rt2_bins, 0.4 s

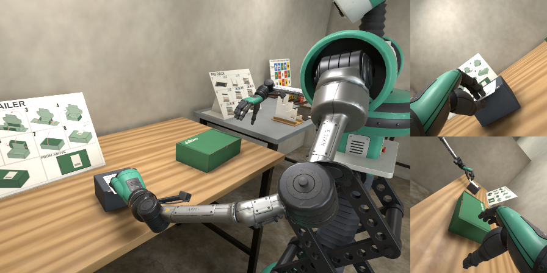R 475 -242 915, 7 38 -92, 17 91 38, 95, tips 15 -8 124, 21 102 125, 4 102 125, -13 102 122, -28 100 105. L 487 465 861, 70 -24 -67, -64 21 -74, 5, tips 15 -37 125, 24 -57 126, 6 -57 126, -10 -40 66, -22 -39 60. Base. Camera -82 905 1308, 53 -77 -36, -81 -59 6

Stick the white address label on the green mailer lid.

0 128 128 128 128 128 128 2 128 128 128 128 128 128 128 128 128 128 128 128 128 128 128 128 128 128 128 128 128 255 128 124 126 127 129 127 128 128 127 129 128 127 128 128 126 128 128 128
